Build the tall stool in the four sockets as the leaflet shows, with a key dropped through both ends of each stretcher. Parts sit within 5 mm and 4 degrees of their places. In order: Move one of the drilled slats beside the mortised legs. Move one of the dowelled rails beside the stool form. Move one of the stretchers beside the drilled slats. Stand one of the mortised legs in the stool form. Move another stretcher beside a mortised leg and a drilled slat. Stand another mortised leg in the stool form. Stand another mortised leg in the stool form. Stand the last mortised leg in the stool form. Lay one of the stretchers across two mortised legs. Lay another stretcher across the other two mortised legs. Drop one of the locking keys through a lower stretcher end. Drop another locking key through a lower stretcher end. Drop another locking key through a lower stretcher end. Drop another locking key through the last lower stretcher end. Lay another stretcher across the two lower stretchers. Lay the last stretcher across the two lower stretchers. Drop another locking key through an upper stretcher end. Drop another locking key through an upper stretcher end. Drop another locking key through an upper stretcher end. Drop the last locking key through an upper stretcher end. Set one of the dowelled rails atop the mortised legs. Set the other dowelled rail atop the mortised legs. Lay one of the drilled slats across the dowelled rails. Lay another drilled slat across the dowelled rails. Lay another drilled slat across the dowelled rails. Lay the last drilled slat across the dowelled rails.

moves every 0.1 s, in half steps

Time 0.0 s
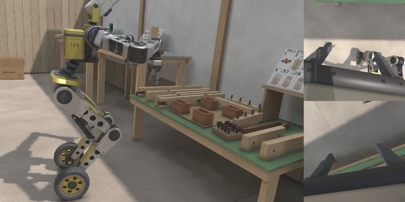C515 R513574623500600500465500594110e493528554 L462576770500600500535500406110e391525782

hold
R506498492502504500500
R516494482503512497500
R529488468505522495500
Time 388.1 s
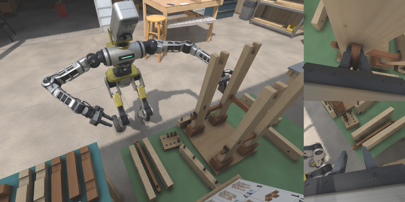C545 R436692395573568501504498400039e339647438 L637689461530574439410500456023e570637545

hold
L498502505
L487500522
L479500542
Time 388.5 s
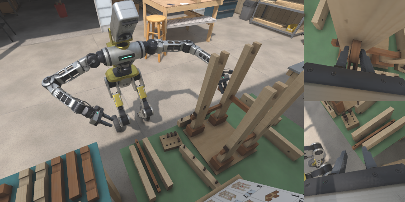C545 R436692395573568501504498400039e339647438 L635689464530574439410500456028e569637547

L475500552
L476502550
L486500531
L495500510
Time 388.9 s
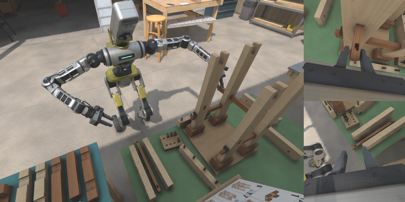C545 R436692395573568501504498400039e339647438 L631689472530574439410500456028e567632557

hold
hold
L499500498500500500471
hold
hold
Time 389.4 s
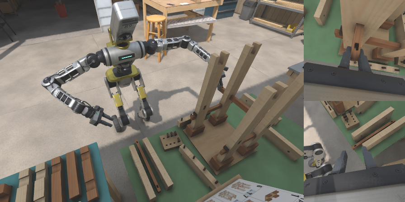C545 R436692395573568501504498400039e339647438 L631689472530574439410500456018e567632557

L500500500
L505500490
L515500471
L521500458
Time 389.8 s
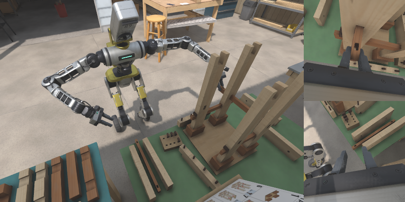C545 R436692395573568501504498400039e339647438 L633689470530574440410500456019e568634554

L519500461
L515500471
L511500479
L509500484
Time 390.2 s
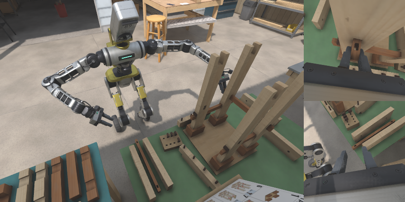C545 R436692395573568501504498400039e339647438 L636690463530574440410500456019e569637547

L506500487
L504500492
hold
hold
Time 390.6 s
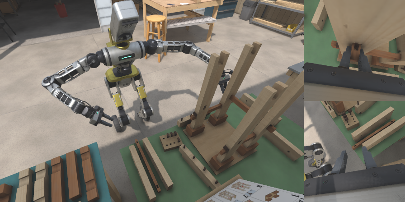C545 R436692395573568501504498400039e339647438 L637690461530574440410500456019e570638545

hold
L500500500500500500514
hold
hold
hold
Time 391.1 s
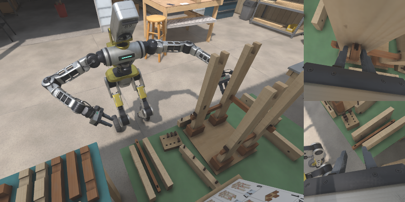C545 R436692395573568501504498400039e339647438 L637690461530574440410500456033e570638545

L499494503
L495486510
L491476521
L486466531
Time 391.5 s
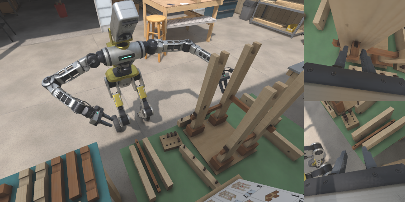C545 R436692395573568501504498400039e339647438 L635686464530574440410500456033e569636548

L483458534
L483456534
L486466526
L494484513
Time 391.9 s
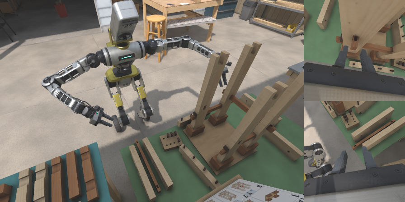C545 R436692395573568501504498400039e339647438 L632678471530574440410501456033e567631556

L499496503
hold
L500500500
L499512503500500500467
L496532506
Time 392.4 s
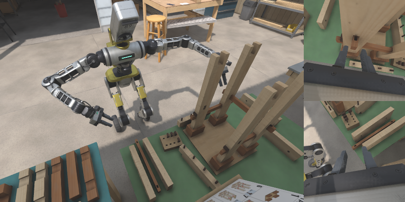C545 R436692395573568501504498400039e339647438 L632679471530574440410500456033e567631557

L495546508
L495550510
L499538503
L507518489
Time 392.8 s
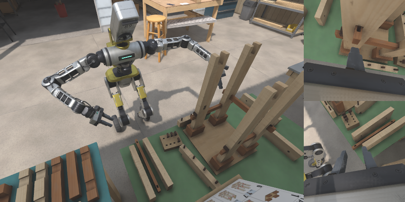C545 R436692395573568501504498400039e339647438 L631688472530574440410500456000e567632557

L510504475
L514500469
L515500471
L512500476
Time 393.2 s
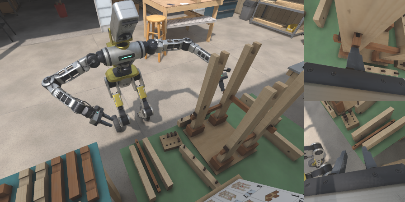C545 R436692395573568501504498400039e339647438 L633689467530574440410500456000e568635551

L508498482e506500481
L506500487
L505498492
hold
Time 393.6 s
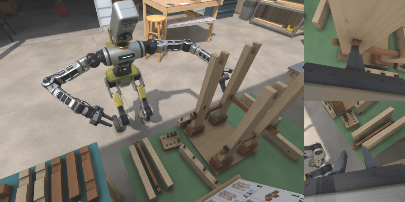C545 R436692395573568501504498400039e339647438 L635688464530574440410500456000e569636548

hold
hold
L492492518
L483484534
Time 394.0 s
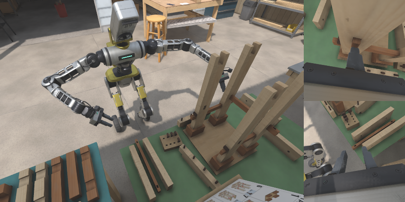C545 R436692395573568501504498400039e339647438 L634687466530574440410500456000e569635549

L480478544
L480480537
L488488524
L495496508
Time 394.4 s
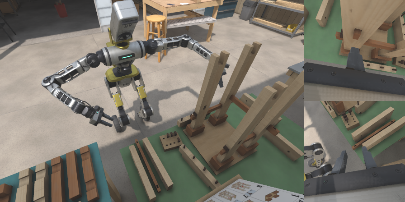C545 R436692395573568501504498400039e339647438 L631684473530574440410501456000e566631558

hold
hold
L490504497499496498500
L476508492499492498500
L456510486500490500500
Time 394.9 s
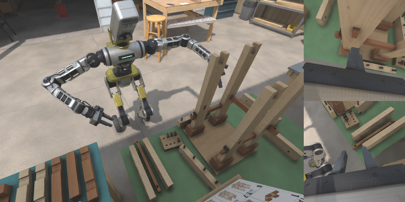C545 R436692395573568501504498400039e339647438 L629685472532574441412501453000e566630559

L441510479499490503500
L431508475500490504500
L423508471503488507538
L415508468504488509500
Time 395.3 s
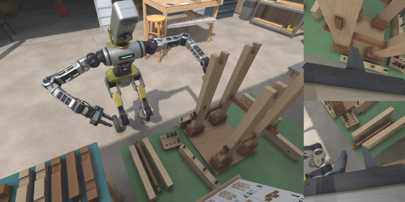C545 R436692395573568501504498400039e339647438 L614687467535575444416499446000e565629561

L410508465504488509500
L409508462506486511500
L408506460507486512500
L406504461509488512500
